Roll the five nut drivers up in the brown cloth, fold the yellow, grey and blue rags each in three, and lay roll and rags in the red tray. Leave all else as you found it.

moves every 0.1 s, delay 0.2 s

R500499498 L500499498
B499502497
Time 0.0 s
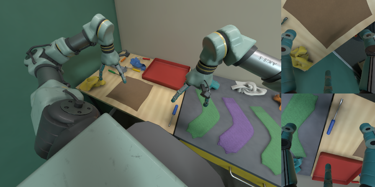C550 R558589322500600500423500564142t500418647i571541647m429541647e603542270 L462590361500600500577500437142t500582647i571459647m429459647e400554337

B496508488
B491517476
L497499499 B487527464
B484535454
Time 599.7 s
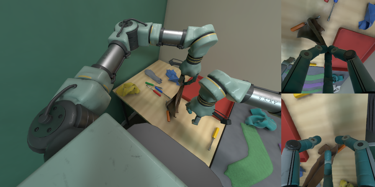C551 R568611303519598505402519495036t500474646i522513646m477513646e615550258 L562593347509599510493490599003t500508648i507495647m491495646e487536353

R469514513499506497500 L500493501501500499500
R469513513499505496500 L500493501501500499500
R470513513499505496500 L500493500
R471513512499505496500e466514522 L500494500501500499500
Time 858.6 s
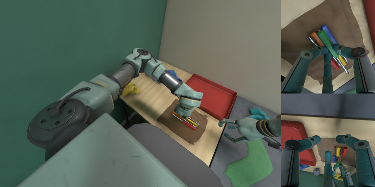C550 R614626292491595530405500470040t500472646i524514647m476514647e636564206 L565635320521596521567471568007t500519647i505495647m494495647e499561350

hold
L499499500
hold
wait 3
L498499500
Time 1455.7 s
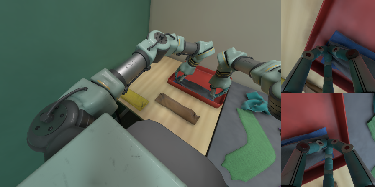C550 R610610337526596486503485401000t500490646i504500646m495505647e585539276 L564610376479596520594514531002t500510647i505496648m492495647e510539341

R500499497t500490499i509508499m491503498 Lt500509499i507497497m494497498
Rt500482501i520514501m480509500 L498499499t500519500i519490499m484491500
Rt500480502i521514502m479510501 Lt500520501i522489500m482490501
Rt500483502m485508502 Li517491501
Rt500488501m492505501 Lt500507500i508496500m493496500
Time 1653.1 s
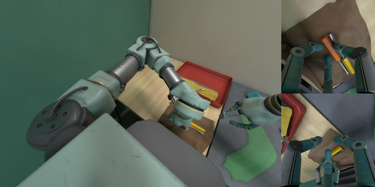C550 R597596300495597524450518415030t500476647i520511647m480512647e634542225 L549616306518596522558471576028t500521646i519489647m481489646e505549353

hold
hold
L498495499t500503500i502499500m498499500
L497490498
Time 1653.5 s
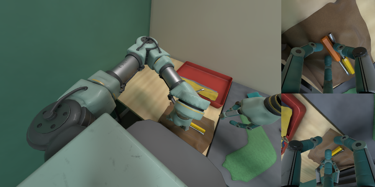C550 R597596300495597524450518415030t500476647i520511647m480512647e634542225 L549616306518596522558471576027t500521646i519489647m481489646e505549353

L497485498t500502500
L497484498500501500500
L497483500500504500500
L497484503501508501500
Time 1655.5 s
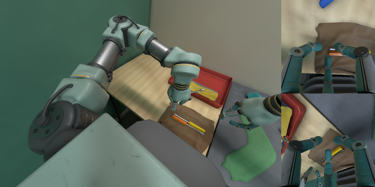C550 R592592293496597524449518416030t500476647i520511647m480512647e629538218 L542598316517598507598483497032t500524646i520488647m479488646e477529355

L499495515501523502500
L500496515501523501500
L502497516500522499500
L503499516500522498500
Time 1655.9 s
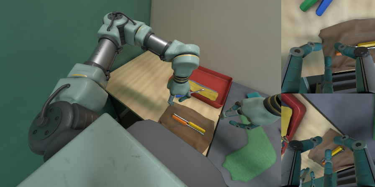C550 R592592293496597524449518416030t500476647i520511647m480512647e629538218 L542596321515599503594487470032t500524646i520488647m479488646e473527355

L503500516500522497500
L503501516501523497500
L504500516501522496500
L504500515500522497500
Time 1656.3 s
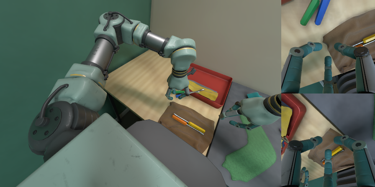C550 R592592293496597524449518416030t500476647i520511647m480512647e629538218 L543596327517599498582485445032t500524646i520488647m479488646e469527356

L504500516500522497500
L503500516500523497500
L504500516500523496500
L504499515500522496500
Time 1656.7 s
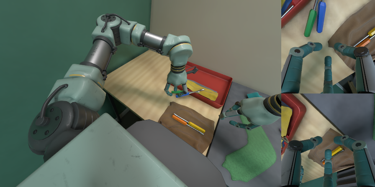C550 R592592293496597524449518416030t500476647i520511647m480512647e629538218 L545597333519598493563482425032t500524646i520488647m479488646e466529356

L504500516500522496500
L504500516501522497500
L504500516501523497500
L504500515501523497500
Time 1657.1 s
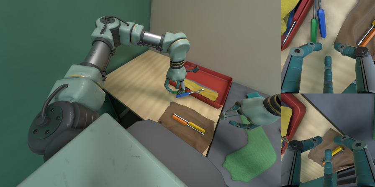C550 R592592293496597524449518416030t500476647i520511647m480512647e629538218 L547597339521597487539480410032t500524646i520488647m479488646e465531357

L504500515500522497500
L504500516500522497500
L504500516500522497500
L504500515500522497500
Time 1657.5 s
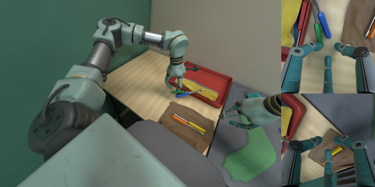C550 R592592293496597524449518416030t500476647i520511647m480512647e629538218 L548598345520596482512479403032t500524646i520488647m479488646e466532357

L504501514500522496500
L504502513500521497500
L504505509501516497500
L504508504501510498500
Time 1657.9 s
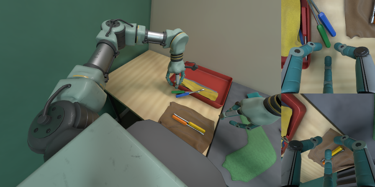C550 R592592293496597524449518416030t500476647i520511647m480512647e629538218 L550598350518595476484479404032t500524646i520488647m479488646e469533357

L503511499501505499500
L502511497
L501511496
L501509496
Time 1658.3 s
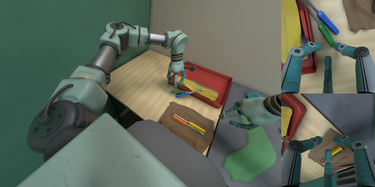C550 R592592293496597524449518416030t500476647i520511647m480512647e629538218 L552601353517595474469480407032t500524646i520488647m479488646e472536356

hold
L500502498
hold
hold
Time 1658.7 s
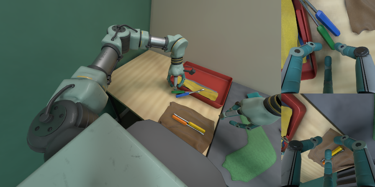C550 R592592293496597524449518416030t500476647i520511647m480512647e629538218 L552605352517595474468480407032t500524646i520488647m479488646e473538357

hold
L500500498
L501502498
L502504496
L503505496
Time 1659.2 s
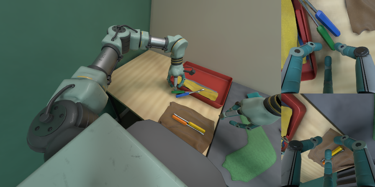C550 R592592293496597524449518416030t500476647i520511647m480512647e629538218 L552605352517595474468480407032t500524646i520488647m479488646e473538357

L503506496
L502506496
L501506497
L501506497
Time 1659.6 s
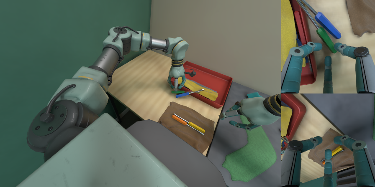C550 R592592293496597524449518416030t500476647i520511647m480512647e629538218 L553607351517595474468480407032t500524646i520488647m479488646e474539357

L500506497
L500505498
hold
hold
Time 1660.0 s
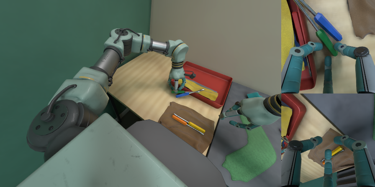C550 R592592293496597524449519416030t500476647i520511647m480512647e629538218 L554610350517595474468480407031t500524646i520489646m479488646e475541357

hold
Lt500496500i497500500m503502500
Lt500495500i496500500
Lt500495500i496501500m504502500
Li496501500m504502500
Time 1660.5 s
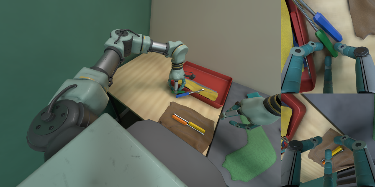C550 R592592293496597524449519416030t500476647i520511647m480512647e629538218 L554611350517595474468480407030t500523646i520490646m480488646e475541357

Lt500501500m504502500
Li496502500m504502500
Lm504502500
Li496503500m504502500
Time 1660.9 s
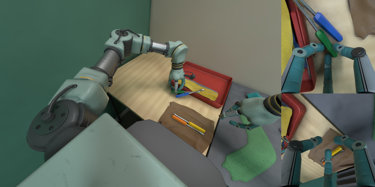C550 R592592293496597524449518416030t500476647i520511647m480512647e629538218 L554611350517595474468480407022t500520647i516491646m484491646e475541357

Li496503500m504502500
Li496503500m504503500
Li495503500m504503500
Li495504499m504503500
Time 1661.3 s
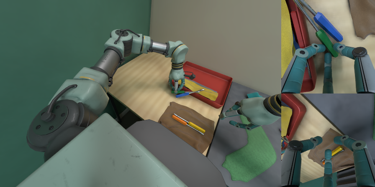C550 R592592293496597524449518416030t500476647i520511647m480512647e629538218 L554611350517595474468480407018t500522647i513492647m488493646e475541357

Li494504499m504503500
Li494504499m505503500
Lt500498499i498502499m501501499
Lt500493497i493505495m507504495
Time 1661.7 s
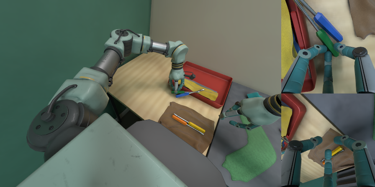C550 R592592293496597524449518416030t500476647i520511647m480512647e629538218 L554611350517595474468480407012t500523647i509494647m492495647e475541357

Lt500488495i488508491m513507491
Lt500485494i484510489m516509489
hold
hold
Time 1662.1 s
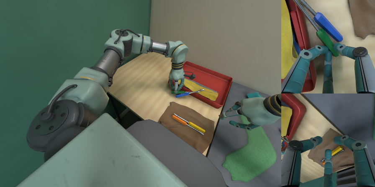C550 R592592293496597524449518416030t500476647i520511647m480512647e629538218 L554611350517595474468480407008t500522646i506496646m494496646e475541357

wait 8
L500499498
hold
hold
hold
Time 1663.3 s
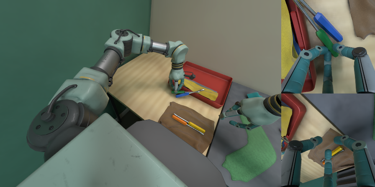C550 R592592293496597524449518416030t500476647i520511647m480512647e629538218 L554611350517595474468480407007t500520646i505495646m494495646e475541357

L497499500
L495499501
L492498502
L491498502
L490497502
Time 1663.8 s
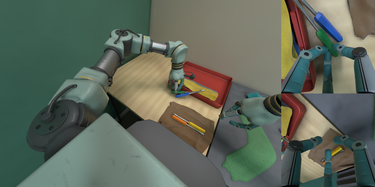C550 R592592293496597524449518416030t500476647i520511647m480512647e629538218 L554611350517595474468480407007t500520646i506495646m494495646e475541357

L490497502
L490497502
L490497502
L491496502
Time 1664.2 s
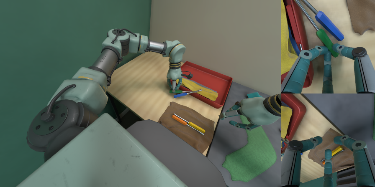C550 R592592293496597524449518416030t500476647i520511647m480512647e629538218 L551610351517595474468480407007t500520646i506495646m494495646e472541357

L491494502
L493492501
L494490500
L496489499
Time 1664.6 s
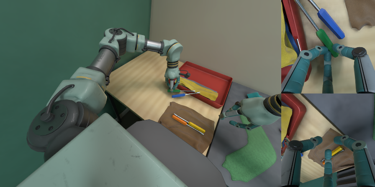C550 R592592293496597524449518416030t500476647i520511647m480512647e629538218 L548610352517595474468480407007t500520646i505495646m494495646e469540358

L496489499
L496489499
L496490499
L497491499
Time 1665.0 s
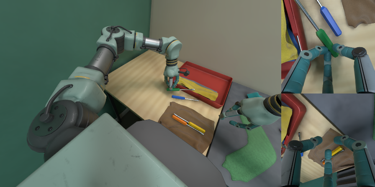C550 R592592293496597524449518416030t500476647i520511647m480512647e629538218 L546606352517595474468480407007t500520646i505495646m494495646e467538358

L498493500
hold
hold
L499499499
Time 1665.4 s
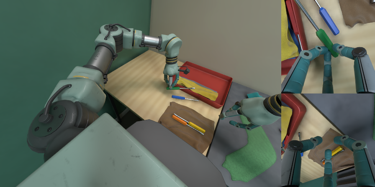C550 R592592293496597524449518416030t500476647i520511647m480512647e629538218 L545604352517595474468480407007t500520646i505495646m494495646e466537358

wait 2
R500498500 L499496496
L499493493
R501498501 L499491490500499500500
R501498501 L498490488500498500500e501492499
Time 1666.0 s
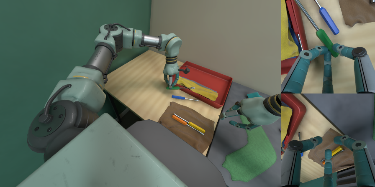C550 R592592293496597524449518416030t500476647i520511647m480512647e629538218 L545603352517595474468480407007t500520646i505495646m494495646e465537358

R502498502 L499491487500494501500
R503498503 L499492487499490502500
R503498504501500499500 L500495486499484502500
R503498504 L500496486499481503500
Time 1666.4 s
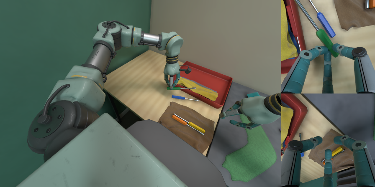C550 R593592294496597524449518416030t500476647i520511647m480512647e629538218 L544600348517595474471480406007t500520646i505495646m494495646e465534357

R503499504 L501497486500478503500
R503499504501500499500 L501497486500478503500
R503499504 L501497486500478503500
R503498503 L501497486500478503500
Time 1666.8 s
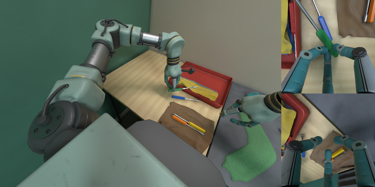C550 R594592296496597525450519416030t500476647i520511647m480512647e629538219 L545599344519596477493478403007t500520646i505495646m494495646e464533357

R504498503501500499500 L501496486500477503500
R504498504 L501496486500477503500
R503498504 L501496486499477503500
R503498504501500499500 L501497486499478503500
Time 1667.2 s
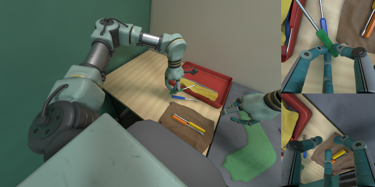C550 R596592297497597525450521416030t500476647i520511647m480512647e629538219 L545599339521596483521479404007t500520646i505495646m494495646e464532357

R503498504 L501498486500478504500
R503499504 L500497486500478504500
R503499504501501499500 L501497486500478503500
R503499503 L501497486500477503500
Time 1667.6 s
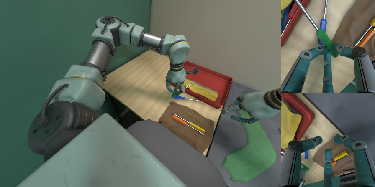C550 R597592299498596526450522416030t500476647i520511647m480512647e629538220 L546598335521597489547480414007t500520646i505495646m494495646e466531357

R503498504 L501497486500477503500
R503498504501500499500 L501497486500477503500
R503498505 L502498483499478502500
R503498505 L503499482499478501500
